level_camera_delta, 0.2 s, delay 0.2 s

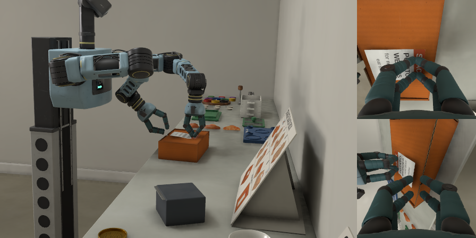R -52 400 1820, 74 67 0, -67 74 1, 12, tips 18 -14 131, 19 14 131, -19 15 131, -19 -14 131. L 76 412 1788, 0 100 0, 97 0 -25, 0, tips 18 3 130, 19 -7 131, -19 -5 130, -19 6 130. Base. Camera 502, 0 19 98, 100 -2 0

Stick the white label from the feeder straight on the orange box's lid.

R505493460503505517536t500476500i500523500m500523500r500476500 L500506500500500500500t500477485i500536474m500535474r500467475 B500500500
